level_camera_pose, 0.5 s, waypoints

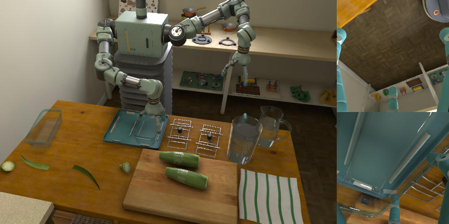R -78 965 1037, 0 100 -4, 98 0 -20, 135, tips 0 -96 138, 48 38 147, -56 38 149. L 385 769 1215, 0 100 0, -98 0 22, 142, tips 0 82 147, 71 -41 147, -71 -41 147. Base. Camera 1031, 0 65 76, 100 0 0
R481741509500600496598500480135t500500500i500500500m500500500 L596692554500600500402500522142t500500500i500500500m500500500 B500500500

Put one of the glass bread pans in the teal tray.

R481741509500600496598500480142t500495497i524508497m483507495
